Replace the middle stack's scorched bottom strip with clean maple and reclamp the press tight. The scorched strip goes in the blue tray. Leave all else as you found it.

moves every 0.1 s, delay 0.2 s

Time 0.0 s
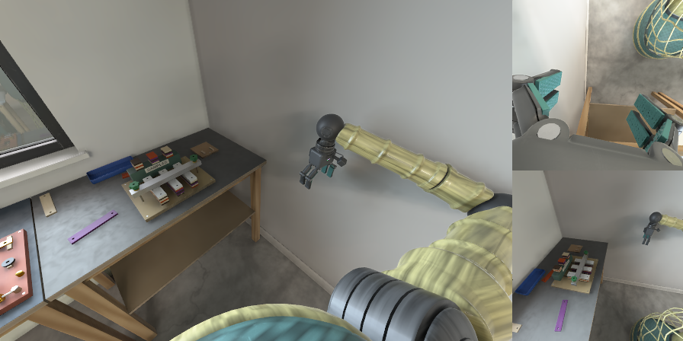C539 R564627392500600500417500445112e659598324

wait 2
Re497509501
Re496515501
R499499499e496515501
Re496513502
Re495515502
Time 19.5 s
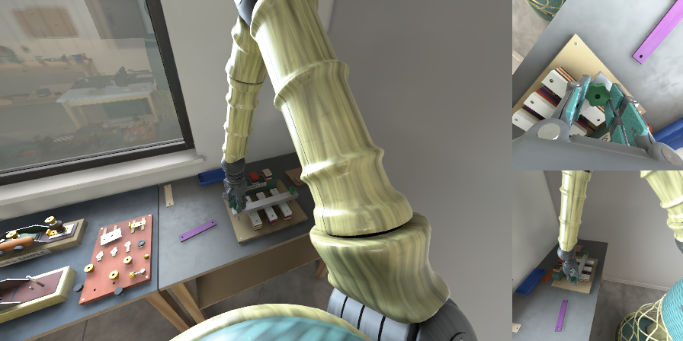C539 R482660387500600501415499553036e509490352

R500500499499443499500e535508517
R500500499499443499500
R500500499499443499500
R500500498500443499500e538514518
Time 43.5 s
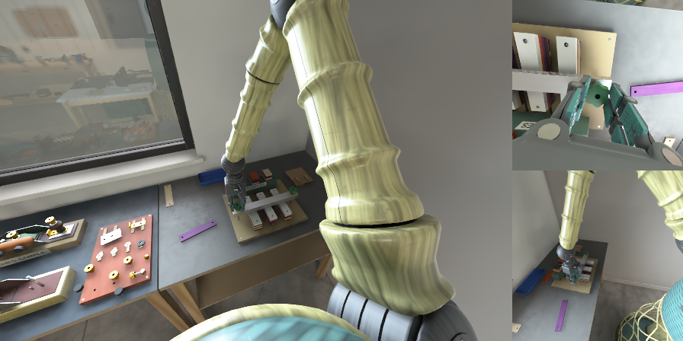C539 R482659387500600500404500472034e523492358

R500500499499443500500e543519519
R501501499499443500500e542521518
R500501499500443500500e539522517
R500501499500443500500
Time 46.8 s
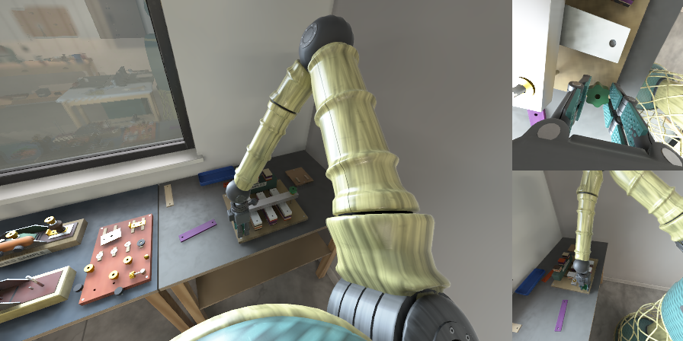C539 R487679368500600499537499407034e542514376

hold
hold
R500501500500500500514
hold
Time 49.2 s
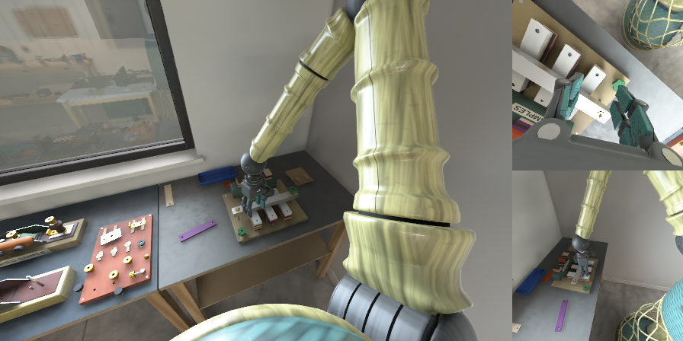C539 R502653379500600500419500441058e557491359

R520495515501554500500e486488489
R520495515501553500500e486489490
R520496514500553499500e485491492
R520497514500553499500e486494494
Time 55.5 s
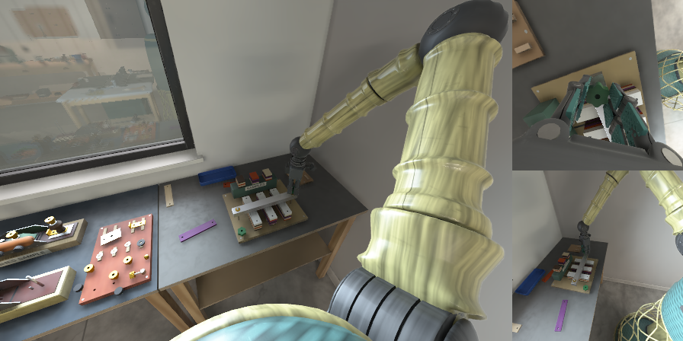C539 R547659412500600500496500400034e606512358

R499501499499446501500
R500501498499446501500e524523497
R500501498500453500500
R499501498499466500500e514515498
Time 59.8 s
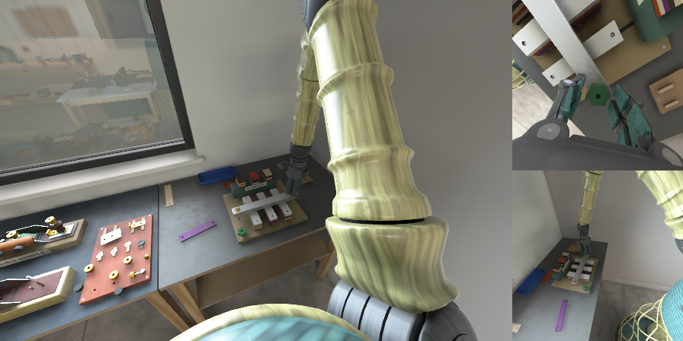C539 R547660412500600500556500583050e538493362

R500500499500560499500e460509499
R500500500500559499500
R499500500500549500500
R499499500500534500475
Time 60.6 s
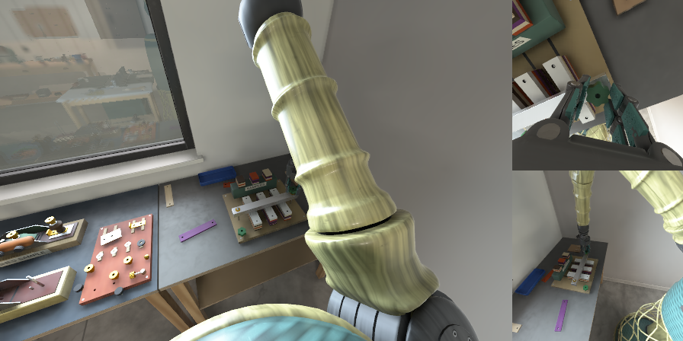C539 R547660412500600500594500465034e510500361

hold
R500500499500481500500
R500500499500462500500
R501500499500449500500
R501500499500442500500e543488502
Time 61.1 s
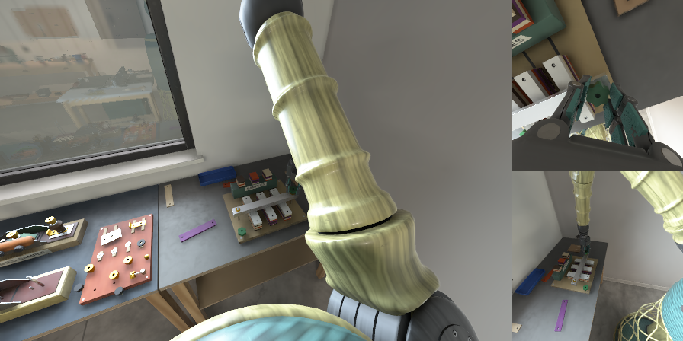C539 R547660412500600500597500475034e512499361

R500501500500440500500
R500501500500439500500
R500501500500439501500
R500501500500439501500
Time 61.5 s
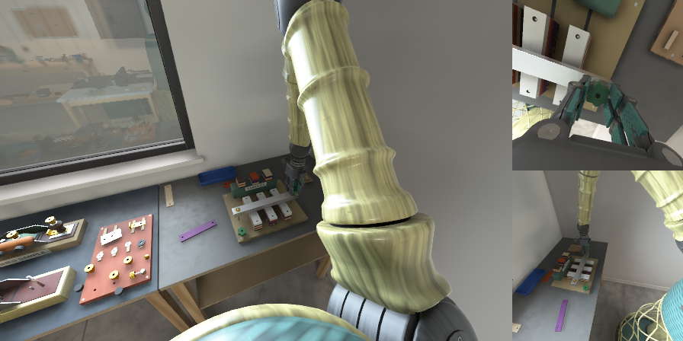C539 R547660412500600500585500553034e527495362

R500501500500439500500e539498500
R500501500500440500500
R500501500499440501500
R500501500499439501500
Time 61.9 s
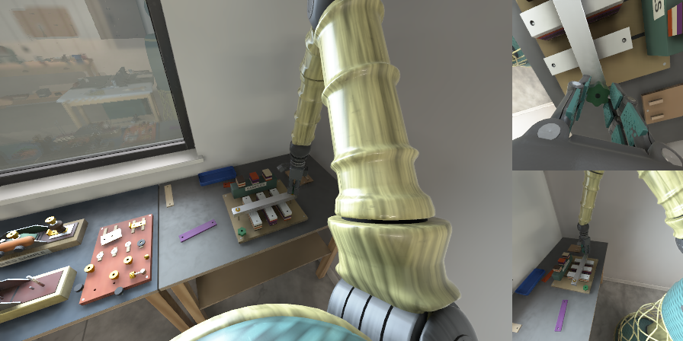C539 R547659413501600500512500599034e543493362

R500501499499439500500
R500501499499439500500e542506500
R500501499499439500500
R500501499499439500500
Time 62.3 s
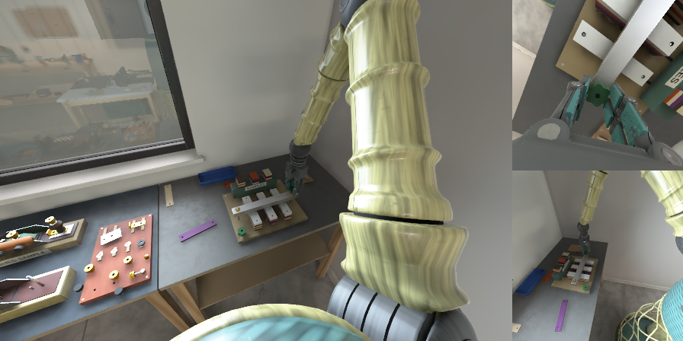C539 R547659413500600500430500571034e557493361

R500501499499439500500
R500501499499439500500
R500501499499439500500e549520498
R500502499499440500500
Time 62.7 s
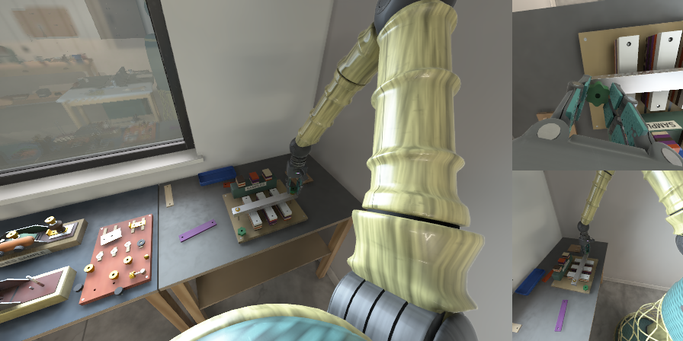C539 R547659413500600501401500490034e575496361

R500502499499439500500e548525497
R500502499499439500500
R500502499499441500500e542527497
R500502500500442500500
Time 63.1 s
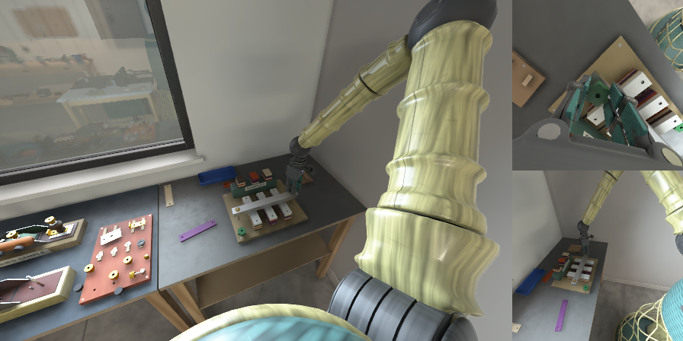C539 R547659413500600500446500416034e595504359

R500502500500443500500e534527497
R500502500499444500500
R500502500499445501500e527525496
R500502500499445500500e524524496
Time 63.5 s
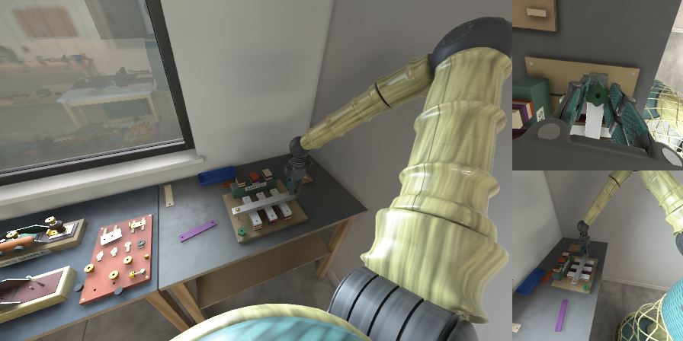C539 R547659413500600500529500404034e610515358

R500502500499452500500
R500502500499465500500
R500502500500480500516
R500502500499491500500
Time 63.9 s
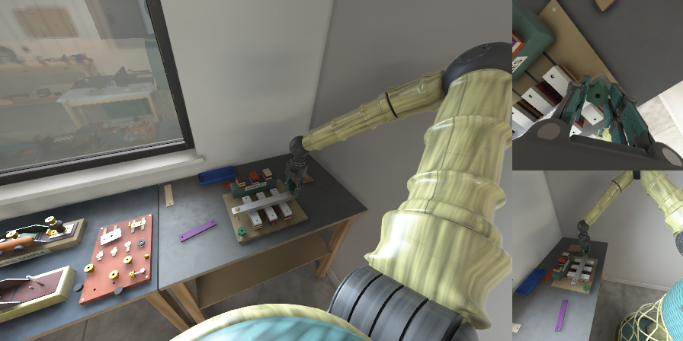C539 R547659413500600500587500451034e619523356

hold
R500499500500500500500
hold
R499499499
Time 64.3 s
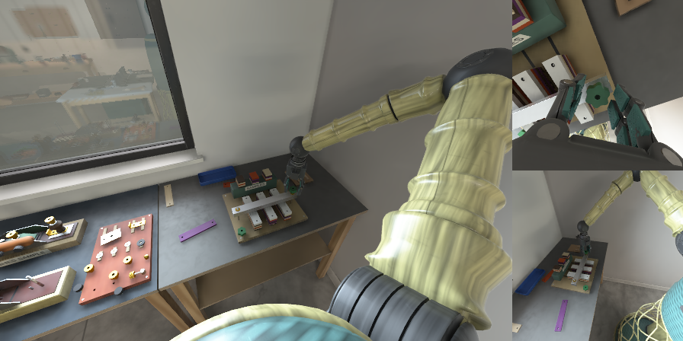C539 R547659413500600500595500469050e621525356

hold
hold
hold
R500499499500519500500e497496501
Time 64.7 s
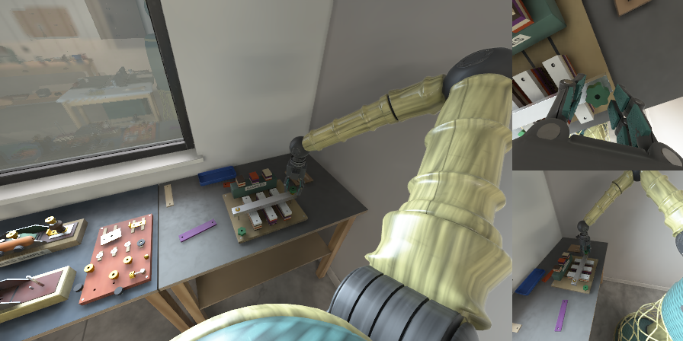C539 R547659413500600500595500468050e621525356

R499499499500538500500
R499499499500549500500e484484503
R499499499500552499500
R500499499500554499500e478480503
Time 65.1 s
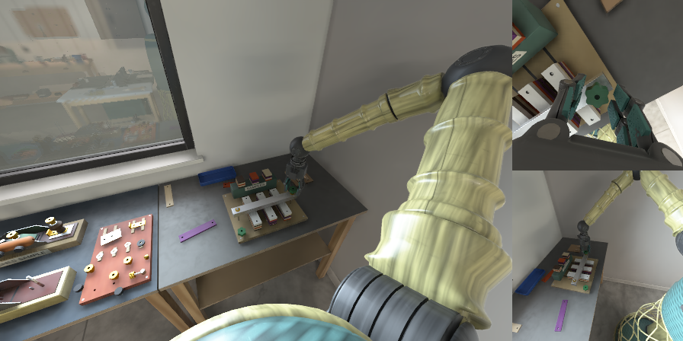C539 R547660413500600500583500444050e618523356

R499499500500555500500
R500500499500556500500e473479504
R500499500500556500500
R499499499500558500500e465477504
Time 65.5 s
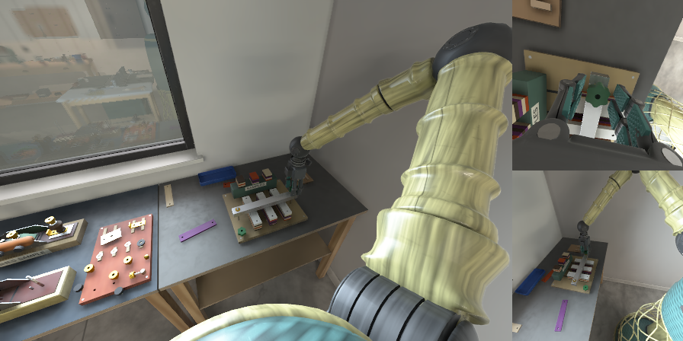C539 R547660413500600500518500402050e609514358

R499499499500559499500
R500499499500560499500e457478504
R500499500500560500500
R499499500500560500500
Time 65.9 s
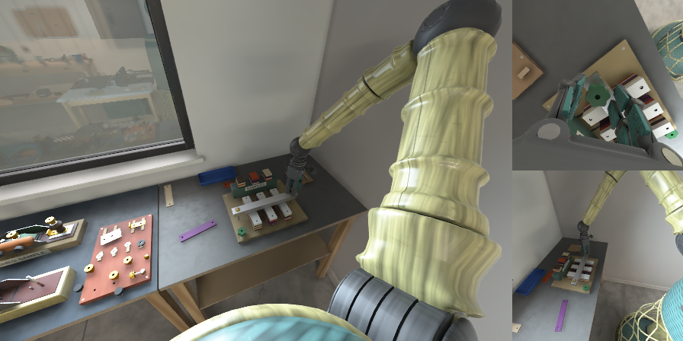C539 R547660412500600500437500422050e593504360

R500499500500560500500e456485503
R500499499500560499500
R499499499500560499500e461490501
R499499499500560500500
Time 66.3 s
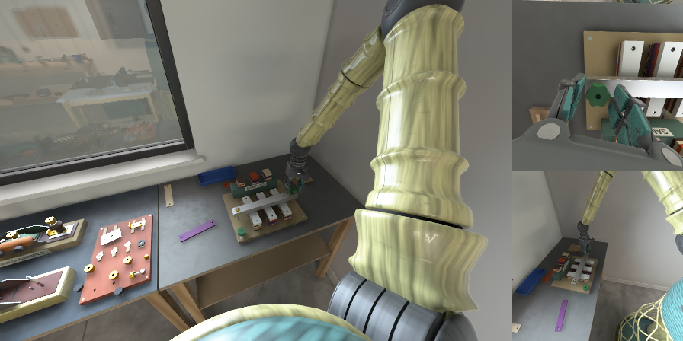C539 R547660413500600500400500501050e575497361

R500499499500560500500
R500499499500559500500
R499500500500560500500
R499499499500560500500
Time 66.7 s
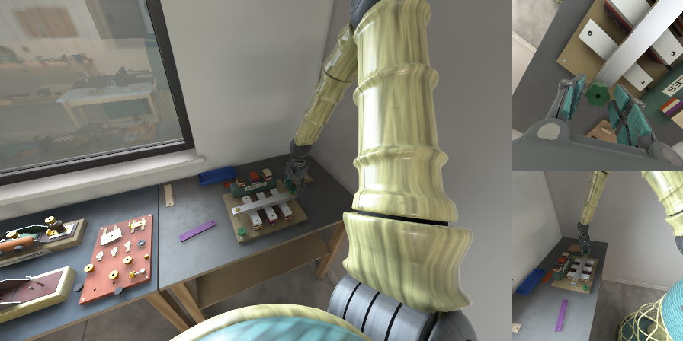C539 R547659412500600500438500579050e558493361

R500499499500560499500e466500500
R500499499500560499500
R500500499500559500500
R499500500500559500500
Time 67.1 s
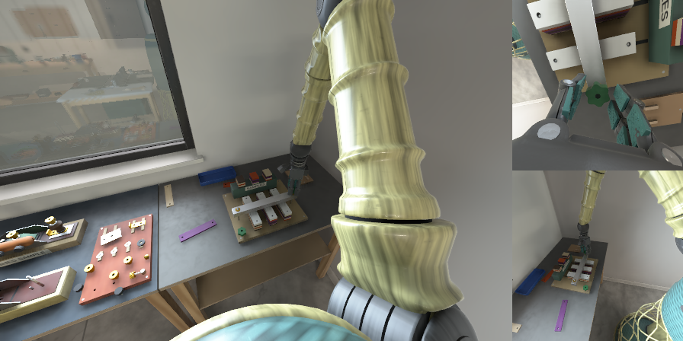C539 R547659412500600500523500597050e543493361

R500500500500560500500
R499499500500560500500
R499499499500560500500e459510498
R499499499500551499500
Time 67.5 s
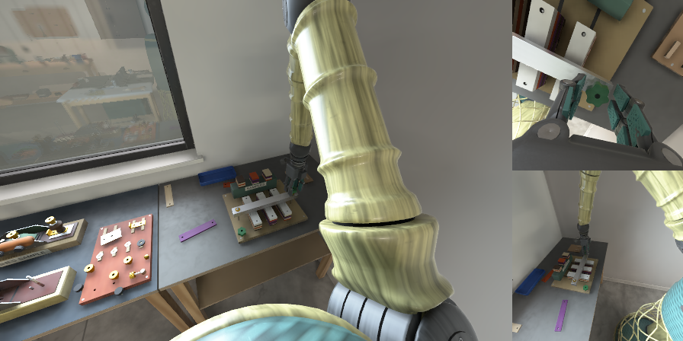C539 R547660412500600499590500543050e527495361

R500500499500536499500
R500500500501520500475e480507499
hold
R500500499500501500500
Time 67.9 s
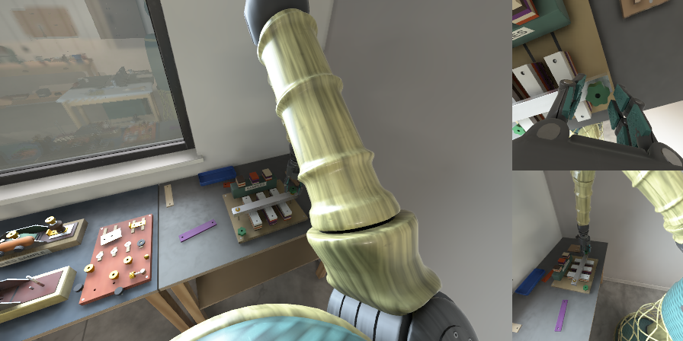C539 R547659412500600499596500471050e511499361

R500500499
hold
hold
hold
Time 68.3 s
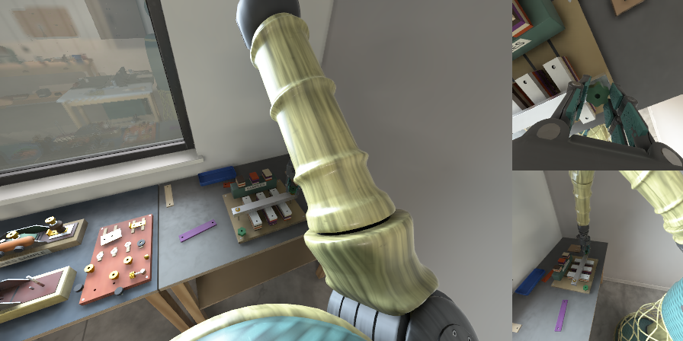C539 R547660412500600500594500465034e509500360

hold
R500500499499482500500
R500500499499464500500
R500500499499452500500e534489501
R500500499500446500500
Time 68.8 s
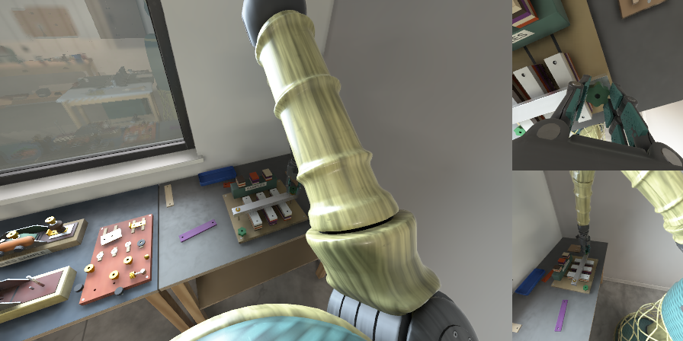C539 R548660412500600500598500482034e512499361

R500500499500443500500
R500500499500443500500
R500500499500443500500
R500500499500443500500e536496502
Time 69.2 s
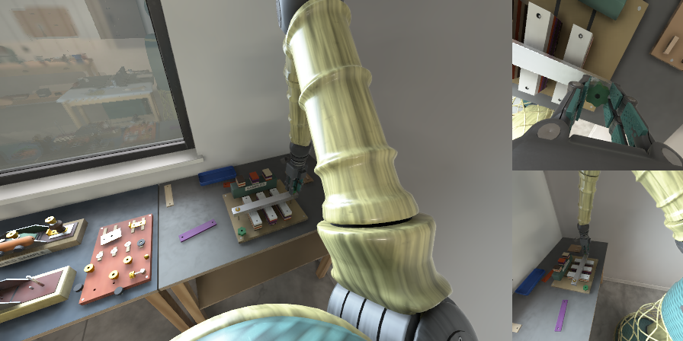C539 R547659412500600500582500557034e526495361

R500500499500443500500
R500500499500443500500
R500501499500443500500
R500501499500443500500e536502500
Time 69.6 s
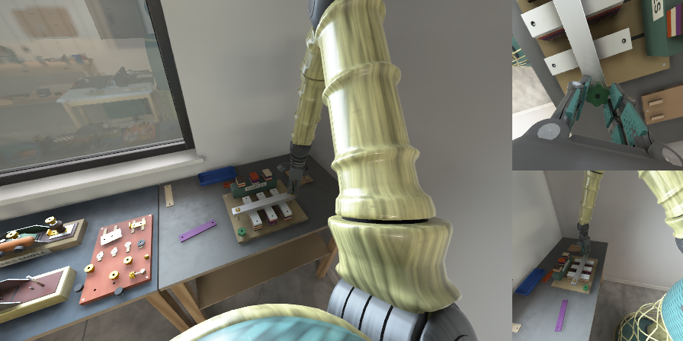C539 R547659412500600500512500599034e541493361

R500501499500443500500
R501501499500443500500
R500501499500443500500
R500501500500443500500
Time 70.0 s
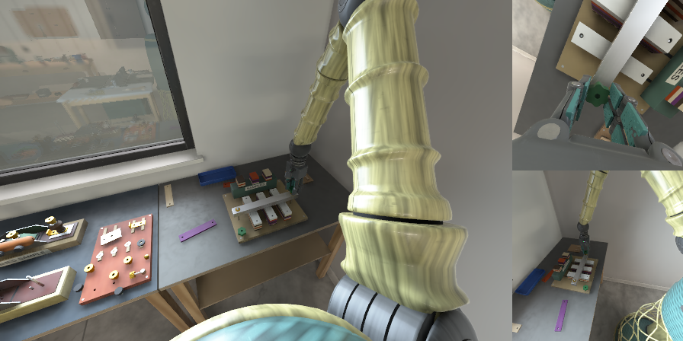C539 R547659412500600500434500575034e555493361

R500501500499443501500e544510499
R500501500499444501500
R500501500500443500500e546514498
R500501500500443501500
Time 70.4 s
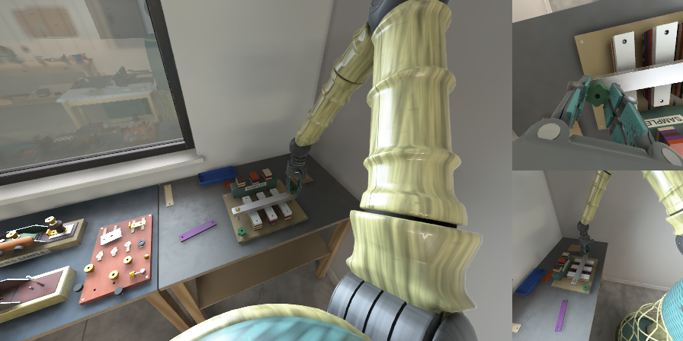C539 R547659413500600500400500500034e570495361

R500501500499443501500
R500501500499443500500
R500501500499443501500e544524497
R500501500499444501500e544527497
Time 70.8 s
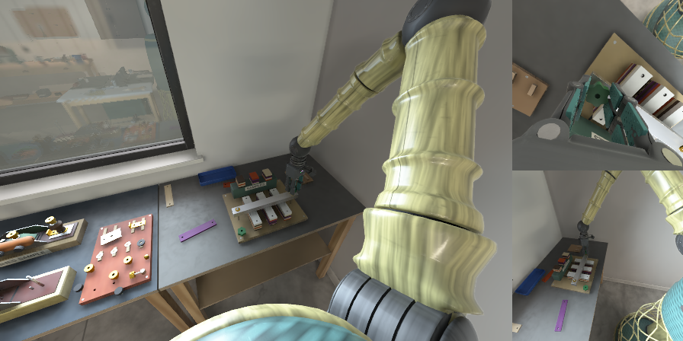C539 R547659413500600500433500426034e588501360

R500501500499444501500
R500502500499443501500e538529496
R499502500499444501500
R500502500499445501500e530527496
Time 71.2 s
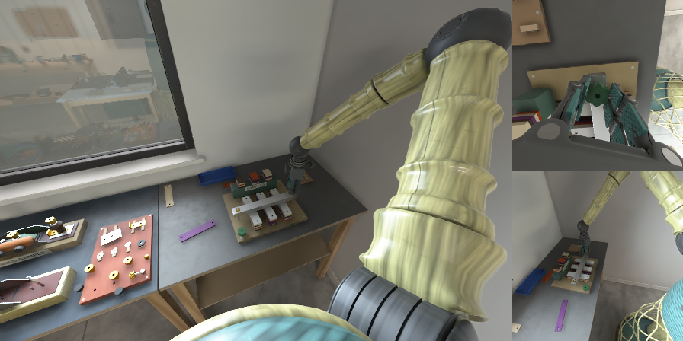C539 R547659413501600500511500401034e604510358

R500502500499446500500e527526497
R500502500499447500500
R500502500499457500500e516519498
R499502500499471500516
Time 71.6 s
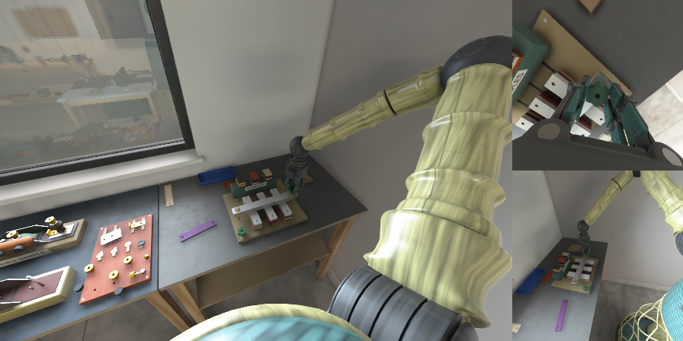C539 R547659413500600501579500439034e617520356

R500502500499485500500
hold
hold
R499498499
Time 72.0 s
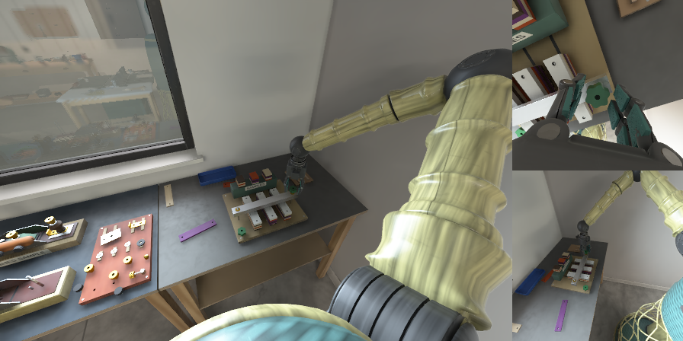C539 R547659413500600500596500473050e621526355

hold
hold
hold
R499500499500518500500
R499499499500536500500e490489502
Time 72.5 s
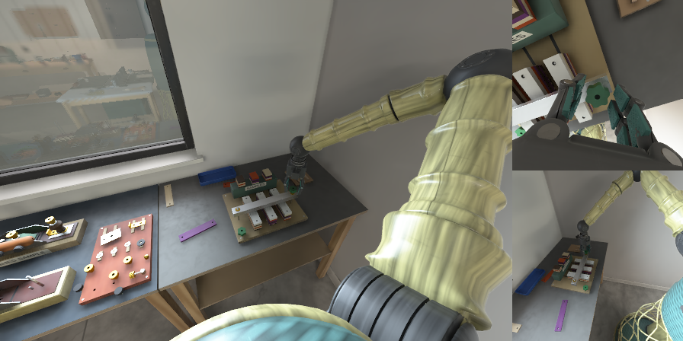C539 R547659413500600500596500472050e621525356

R499499499500547500500
R500499499500552500500e481482503
R500499500500554499500e478480504
R499499500500554499500
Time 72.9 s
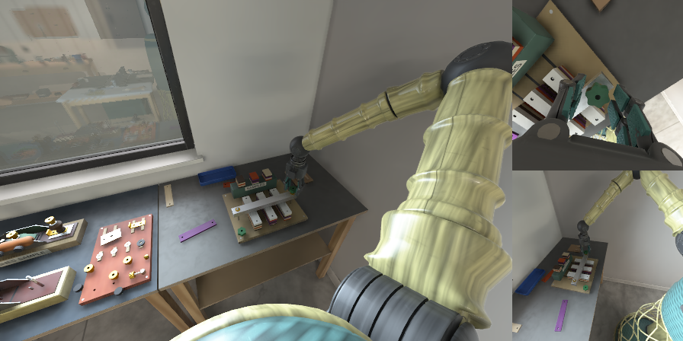C539 R547659413500600500575500434050e617521356

R499500499500555500500e472477504
R499499499500557500500
R500499499500557500500e466477504
R500499499500557499500e464478504
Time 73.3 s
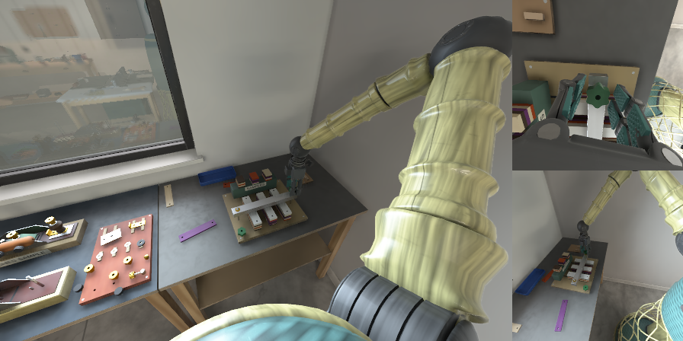C539 R547659413500600500504500400050e606512358

R500499499500558499500
R499499500500558500500
R499499500500557500500e460484502
R500499499500557500500
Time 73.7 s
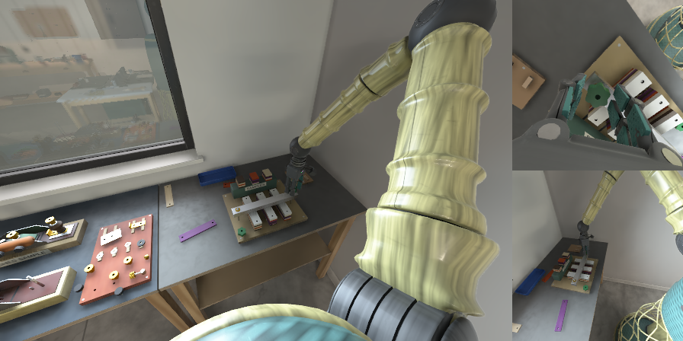C539 R547660412500600500427500432050e590502360

R500499499500557499500
R499499499500556499500e461489502
R499499500500556500500
R500499499500557500500
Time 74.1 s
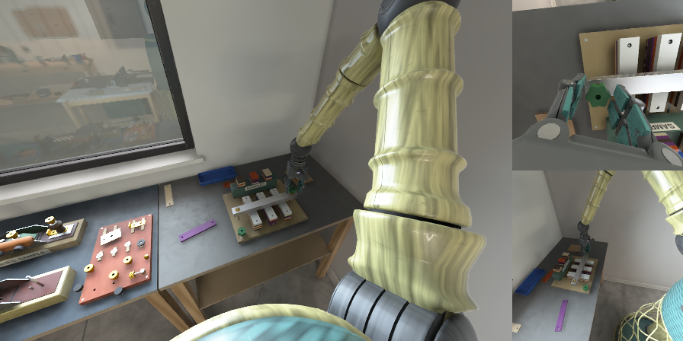C539 R547659412500600500401500510050e572495361

R501499499500557500500
R499500499500557500500
R499499500500557500500
R500499500500557499500e468499500
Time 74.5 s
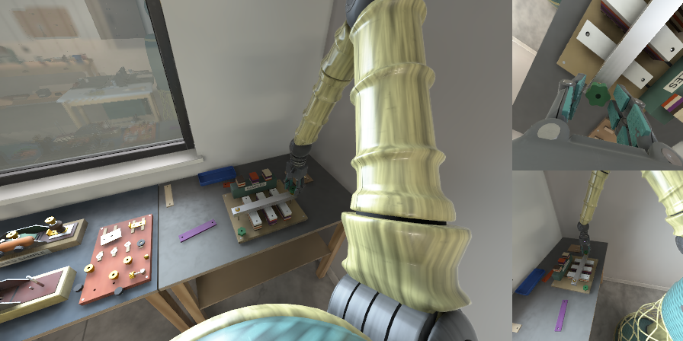C539 R547659412500600500442500581050e556493361

R500499499500556500500
R500500499500557500500
R500500499500557500500
R499499500500556499500
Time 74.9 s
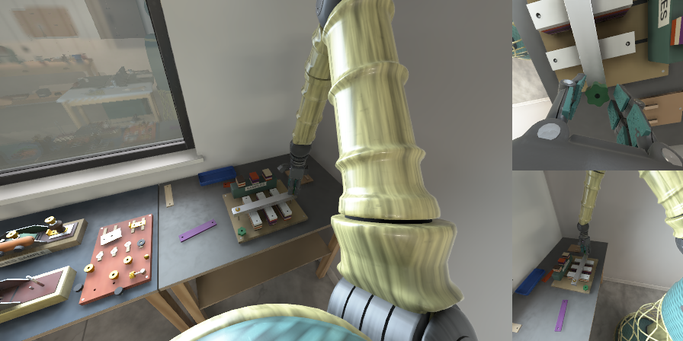C539 R547659412500600500523500597050e543492361

R499499499500557500500
R499499499500557500500e463508499
R500500499500556500500
R500500500500555499500
